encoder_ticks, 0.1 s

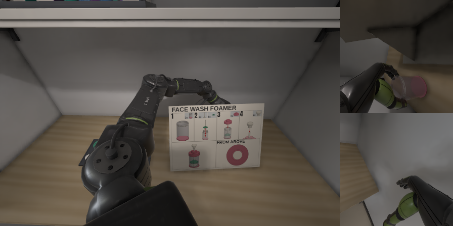R joints 99 37 -65 95 -112 98 -129, 546 -161 358, 0 0 -100, 100 0 0, 96, tips 15 -12 123, 21 106 124, 4 106 125, -13 107 122, -28 104 102. L joints 91 61 -111 60 141 -42 -102, 606 457 96, 43 19 -89, -39 92 1, 61, tips 15 -3 125, 24 -79 125, 6 -80 124, -10 -40 62, -21 -39 57. Torso joints 454. Base. Head 62 38. Camera 65 78 585, 37 69 -62, 88 -47 0
3170,2465,1304,3124,774,3163,585,96,15,-12,123,21,106,124,4,106,125,-13,107,122,-28,104,102,3089,2741,784,2730,3647,1565,891,61,15,-3,125,24,-79,125,6,-80,124,-10,-40,62,-21,-39,57,454,0,0,2048,2753,2481

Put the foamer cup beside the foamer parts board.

3171,2466,1304,3125,774,3163,586,96,15,-12,123,21,106,124,4,106,125,-13,107,122,-28,104,102,3124,2775,781,2767,3617,1548,918,46,15,-23,125,23,-64,123,6,-72,123,-10,-40,60,-20,-40,54,454,0,0,2048,2753,2481
